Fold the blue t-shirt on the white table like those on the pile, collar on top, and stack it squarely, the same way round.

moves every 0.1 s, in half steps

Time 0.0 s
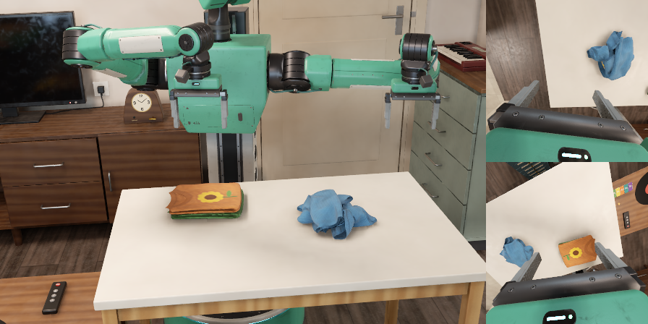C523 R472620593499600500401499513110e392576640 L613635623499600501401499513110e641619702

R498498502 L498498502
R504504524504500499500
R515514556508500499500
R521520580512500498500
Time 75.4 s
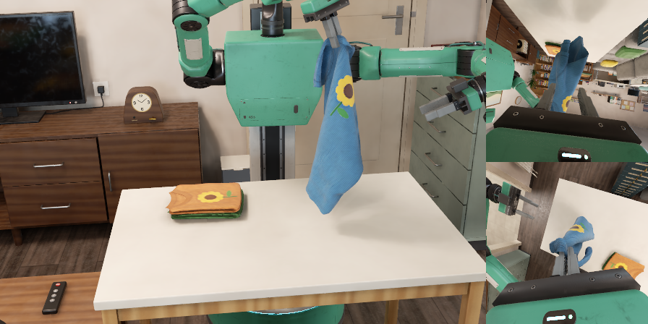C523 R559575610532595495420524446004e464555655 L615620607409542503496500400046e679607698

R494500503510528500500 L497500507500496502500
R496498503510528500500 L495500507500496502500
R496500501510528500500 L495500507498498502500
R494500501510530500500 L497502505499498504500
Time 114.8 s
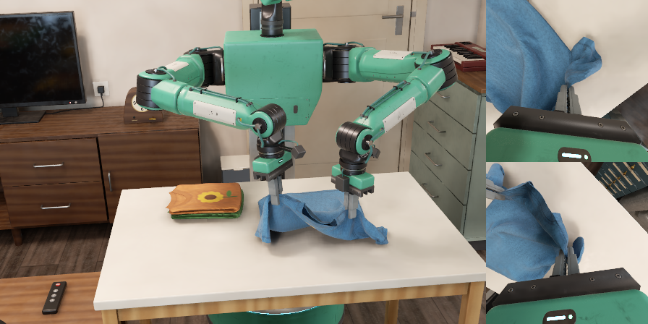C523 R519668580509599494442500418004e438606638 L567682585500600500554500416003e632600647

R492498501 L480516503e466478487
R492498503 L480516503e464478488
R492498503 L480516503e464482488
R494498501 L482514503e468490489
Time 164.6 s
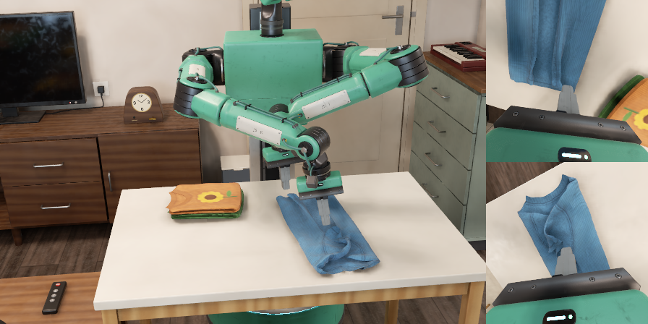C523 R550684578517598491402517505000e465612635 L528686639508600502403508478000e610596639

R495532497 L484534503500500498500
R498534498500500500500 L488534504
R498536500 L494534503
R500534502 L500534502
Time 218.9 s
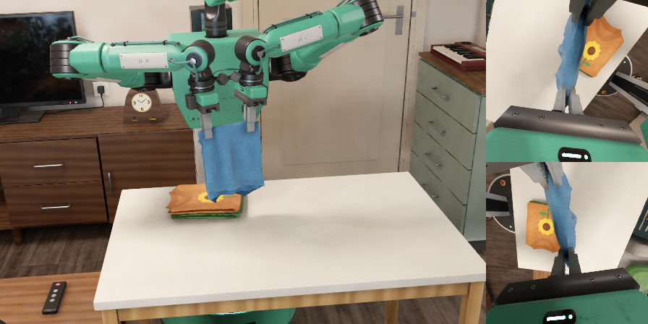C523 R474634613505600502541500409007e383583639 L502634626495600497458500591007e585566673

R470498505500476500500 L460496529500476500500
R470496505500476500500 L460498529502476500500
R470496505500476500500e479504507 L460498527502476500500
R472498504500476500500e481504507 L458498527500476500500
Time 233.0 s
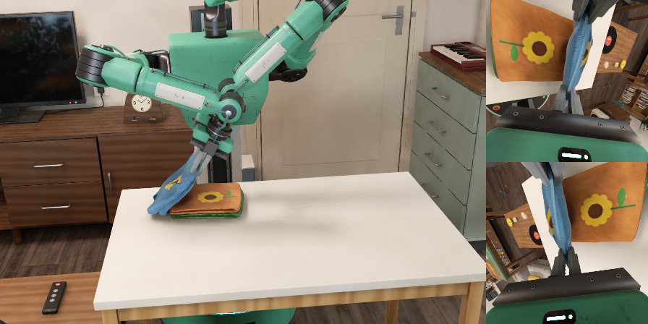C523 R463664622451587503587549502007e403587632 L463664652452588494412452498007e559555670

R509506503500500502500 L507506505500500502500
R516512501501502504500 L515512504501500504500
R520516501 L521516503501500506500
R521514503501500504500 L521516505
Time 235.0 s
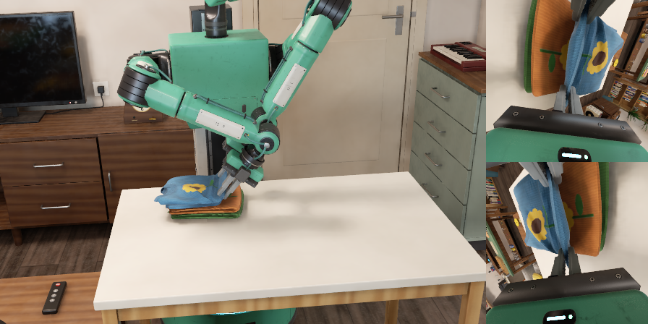C523 R481683622439579504579561502007e430600629 L480683653439579493421439498007e561559667

R512516502499500504500 L513518504499500506500e536536486
R514518502499500504500 L513520504501500506500e546546484
R514520500499500506500 L513520504501500504500e553548487
R512516502 L513518504501500504500e549546490
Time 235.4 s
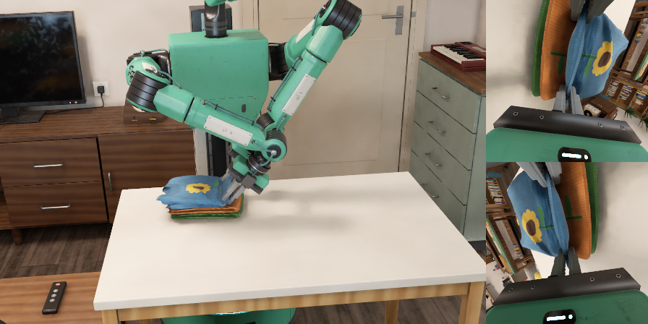C523 R484687622436577504577564501007e435604630 L483687653436577493423436498007e568566665

R506510501500500502500 L509512505e536532494
L503508504500500500500e514518496
hold
R500504502 L501506504
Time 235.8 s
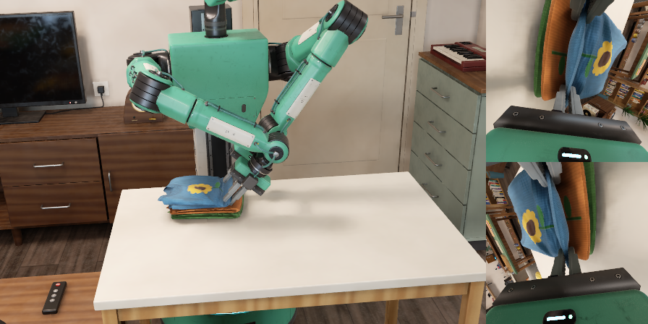C523 R485687622435576504576565501007e437605630 L484687653435575493425434499007e572569665

hold
hold
R502500502 L503502504501500496500
R504496499 L505498503
R504494499 L507498503501500494500
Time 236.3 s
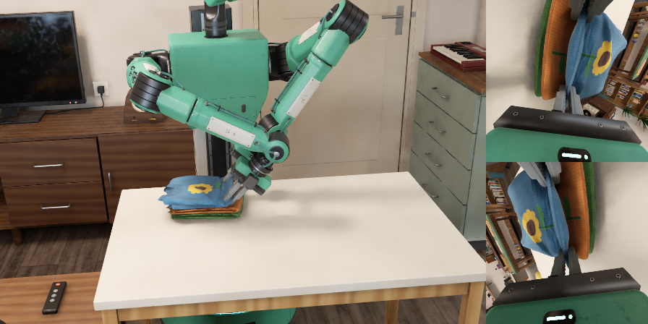C523 R485687622435576504576565501007e437605630 L484687653435576493424435498007e573569665

R506496501500498498500 L509500503
R508498501 L511502502501502496500
R508500501 L511502502
R510500500 L512504502
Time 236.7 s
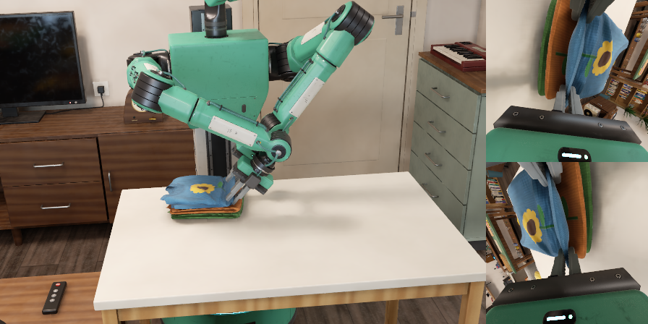C523 R487687622436577504577564502007e438605630 L486686653436577494423436498007e577570666

R508500501 L509504503
hold
L502504502
hold
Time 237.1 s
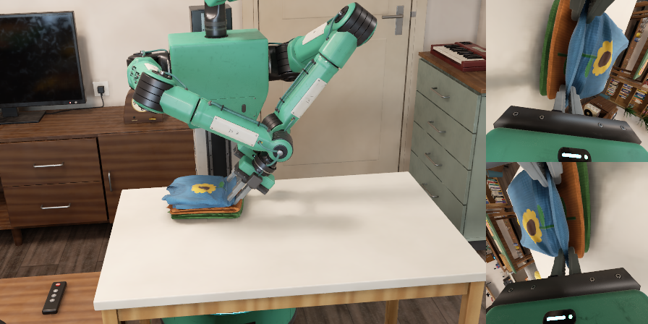C523 R488687622436577504577564502007e439605631 L487687653436577494423436499007e579571666

hold
R498496500502500498510 L500500502500500498504
R496492501502500498515e500492500 L498496502500498498516
R494492501500500500500 L494494503
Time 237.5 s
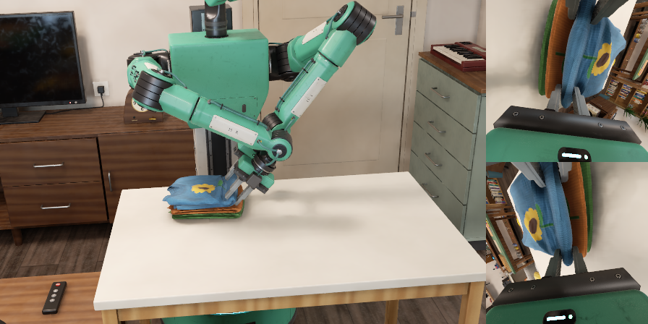C523 R488686622436577504577564502022e439604631 L487686653436577494423436498023e578570667

R494492501 L492494501
R494492501
hold
hold
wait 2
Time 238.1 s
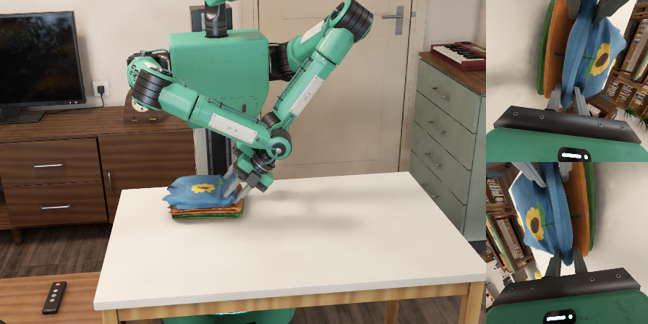C523 R487685622436577504577564502022e438603631 L486685653437577493423436498023e576569667

hold
hold
R496500503 L496500503
L494500503
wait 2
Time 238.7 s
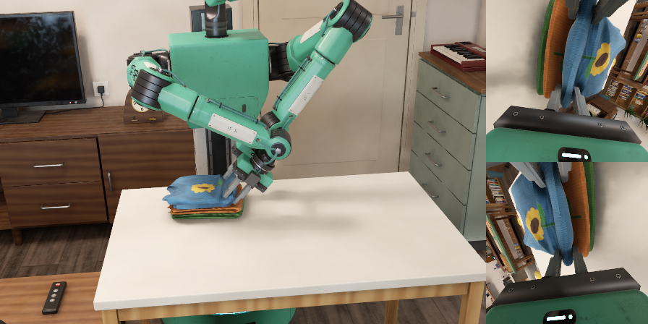C523 R487685622436577504577564502022e438603631 L486685653437577493423436498023e575568666

hold
hold
R508498501 L506498501
R516498501 L516498501
R523500502 L521500503
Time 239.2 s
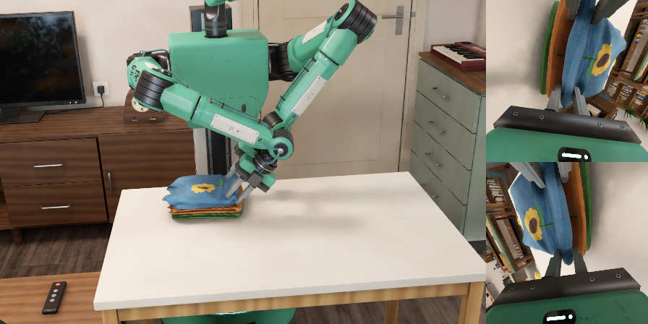C523 R488685622436577504577564502022e440604631 L488685652437577493423437498023e579570667

R523500502 L521500503
R519500503 L519500503500502502500
R519500503 L518498501
R521500503 L520500501498500500500
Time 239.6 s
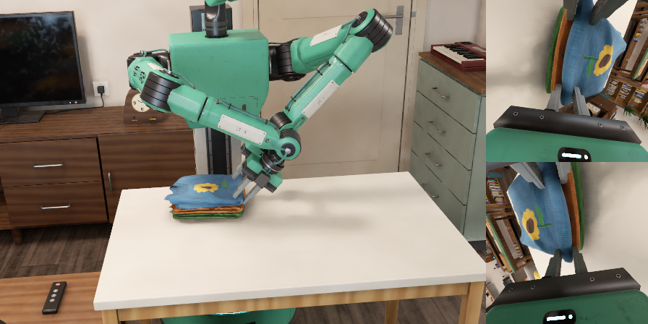C523 R493685622436577504577564502022e444605632 L493685652436576494424436498023e591576671

R520498501 L519500503
R519498503 L517500503
R519498503 L519498503
R520498501 L519498503
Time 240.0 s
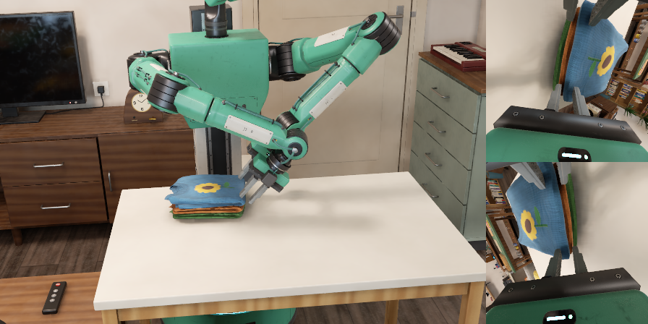C523 R499685622436577504577564502022e448607633 L498686653436577493423436499023e598579674

R520496501500500498500 L517496503500500498500
R516492501e517496505 L517492503e540528522
R514488502499500496503 L517488503501500496500e540530524
R519488503499500496500 L517488503501500496500e536524523
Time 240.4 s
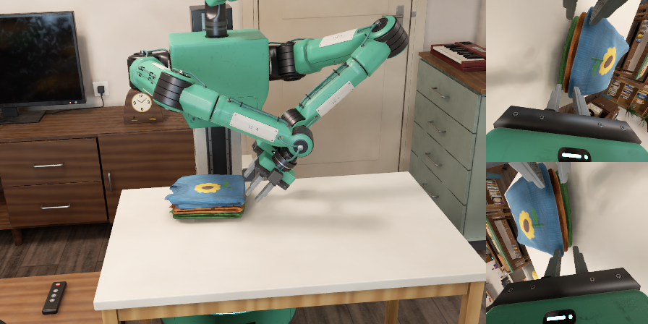C523 R503684622437578504578563502025e452606634 L502684653438578494422437498023e605583679

R517488503499500496500 L514490502499500496500e525518518
R508492501 L508494501e518514511
R500496500500500498500
hold
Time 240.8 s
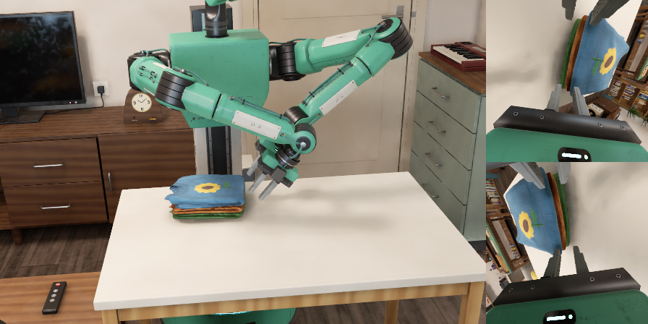C523 R505683622439579504579561502025e453606635 L504683653438579494421438498023e609585682

hold
hold
R494476491499500492511 L493476505501502492514e496494501
R489454480499500484523 L487454510503502483526e496486503
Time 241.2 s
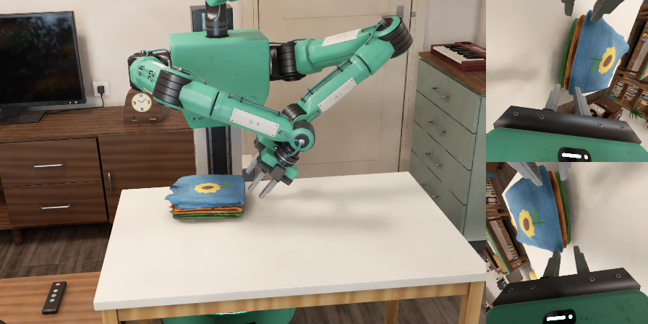C523 R505680621442581504581558501038e451604634 L504680653442581495419441499038e608584682

R484444474501502480500 L484446511503502479500e496490501
R484446474501502480513 L485448510503502479513e488484498
R488448474501500480500 L487448510503504479500
R488448474499500480510 L485446510503504479510
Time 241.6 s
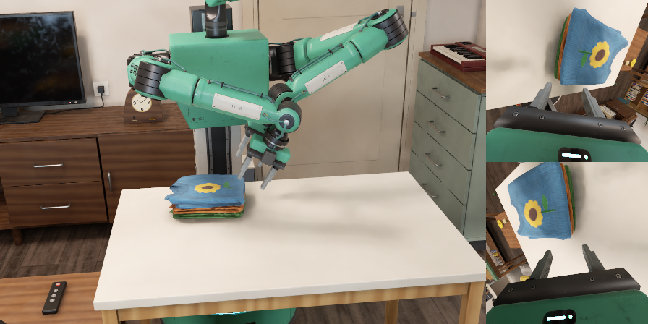C523 R502670615453588505588547501061e440597632 L501670655453588497412453499061e605578682

R482450475499500482500 L483448507503502481500
R475452474501500484507 L478452504505502483507
R467462473501500484500e449482496 L471458497508502485500
R459470472502500486506e443484497 L464464490508502489506
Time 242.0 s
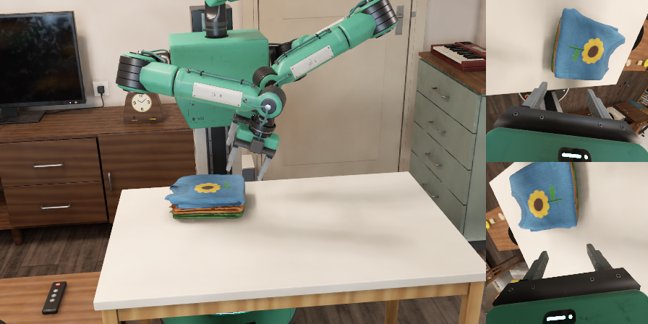C523 R496659608466594505594534501084e428592631 L496658655466594503406466498084e597569680

R453472473502500488500e441490497 L460466488509502491500
R451472473502500488507e441492499 L458468489509500491506
R451472473500502488500 L458468489508500489500
R451472475500502488506 L460466488508502489507
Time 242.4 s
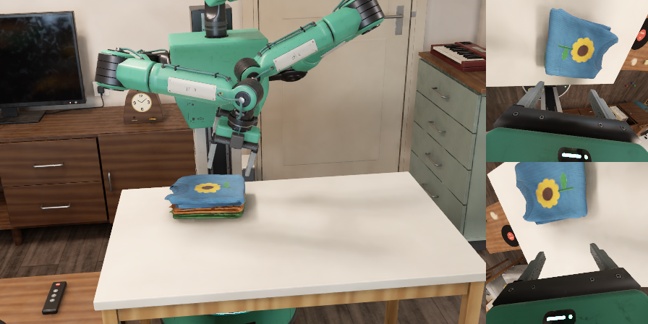C523 R488654603474596506597526501091e415590631 L488652652472596508404473497090e586565674

R453474473502500488500 L460466488509502491500
R455474473502500488507 L460466488509502491506
R455474473502500488500 L462466488509500491500e445488483
R453472473500500488506 L462466488509500491507
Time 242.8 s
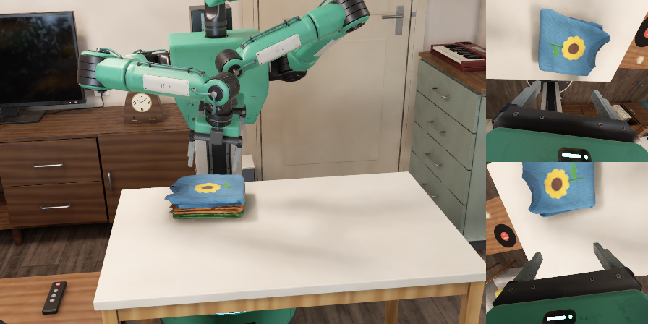C523 R476648595485599508599515502110e402590632 L478644648481597516402481496110e574562670

R453472473500500488500e455498509 L460466488507502491500
R458474476500500490500e463498508 L462468490507502491500
R473482486501500494500e480502503 L477480496
Re496502501 L494492501502500498500
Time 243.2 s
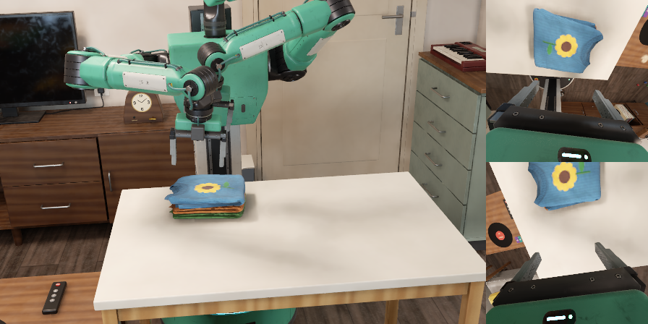C523 R469644591491599509600509502110e394589633 L472639646486597520401487496110e564560667

hold
hold
hold
hold
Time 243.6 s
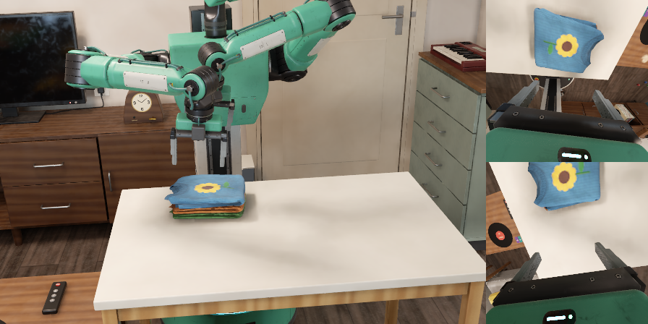C523 R469644591491599508600509502110e394589634 L472639647486597520401487496110e564560667

hold
hold
L502498502
R505498503 L504498501
hold
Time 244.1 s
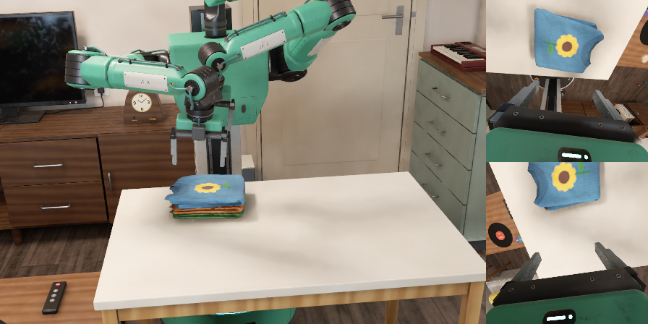C523 R469644591491599508600509502110e394589634 L472639646486597520401487496110e564560667

L502500502
hold
hold
hold
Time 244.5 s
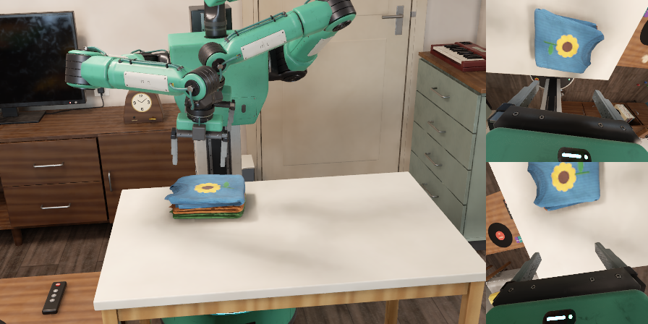C523 R470644591491599508600509502110e394589633 L472639646486597520401487496110e564561667

hold
hold
hold
hold
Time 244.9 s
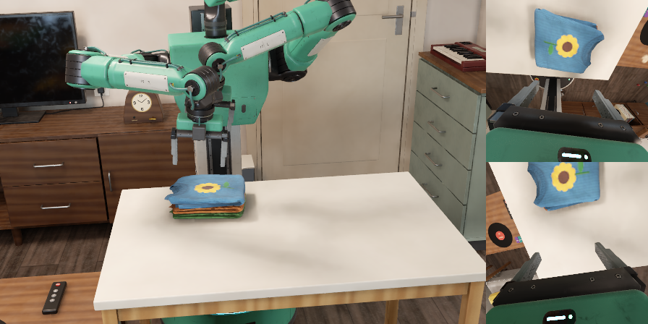C523 R470644591491599508600509502110e394589633 L472639646486597520401487496110e564561667

done
